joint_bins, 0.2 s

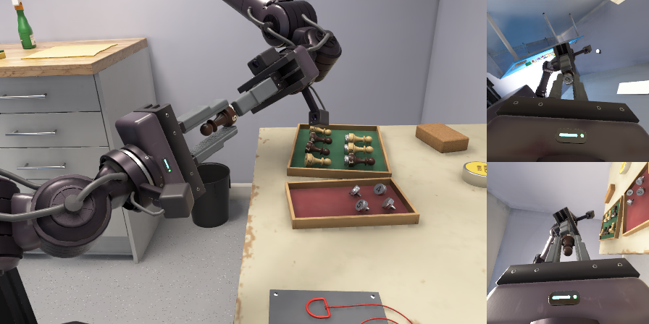R joints 46 6 -70 76 -16 30 -57, 446 285 191, -7 98 18, 16 19 -97, 26. L joints -7 92 -17 95 -14 74 22, 442 314 197, 13 -98 -16, 85 3 52, 19. Torso joints 691. Camera 803 -10 350, -67 61 -43, 69 72 -5

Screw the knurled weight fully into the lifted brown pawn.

118 123 150 129 99 116 199 0 114 136 130 129 162 129 61 29 128
